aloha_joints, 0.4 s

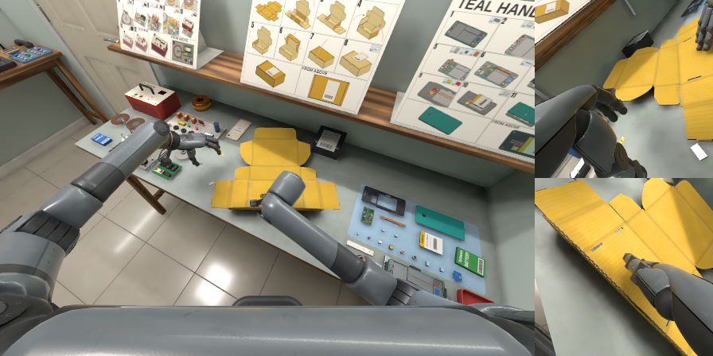R joints 10 17 -48 110 6 -91 46, 423 -33 832, -34 -6 -94, 93 11 -34, 28, tips 58 103 74, 33 143 97, 6 153 101, -22 145 97. L joints 32 48 -32 79 92 -50 -51, 646 238 881, 14 -17 -98, -52 83 -21, 78, tips 17 1 124, 28 -94 124, 6 -94 124, -17 -94 121. Torso joints 724. Base. Head 0 54. Camera 123 0 1469, 58 0 -81, 0 -100 0
[0.550, 0.840, -0.555, 1.374, 1.605, -0.878, -0.898, 0.81, 0.017, 0.001, 0.124, 0.028, -0.094, 0.124, 0.006, -0.094, 0.124, -0.017, -0.094, 0.121, 0.167, 0.297, -0.837, 1.914, 0.097, -1.590, 0.800, 0.29, 0.058, 0.103, 0.074, 0.033, 0.143, 0.097, 0.006, 0.153, 0.101, -0.022, 0.145, 0.097, 0.724, 0.000, 0.000, 0.000, 0.000, 0.949]

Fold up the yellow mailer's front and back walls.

[0.555, 0.835, -0.556, 1.361, 1.607, -0.880, -0.904, 0.82, 0.017, 0.001, 0.124, 0.028, -0.095, 0.124, 0.006, -0.094, 0.124, -0.017, -0.094, 0.121, 0.164, 0.296, -0.841, 1.880, 0.096, -1.556, 0.800, 0.29, 0.058, 0.103, 0.074, 0.033, 0.143, 0.097, 0.006, 0.153, 0.102, -0.022, 0.145, 0.097, 0.724, 0.000, 0.000, 0.000, 0.000, 0.949]
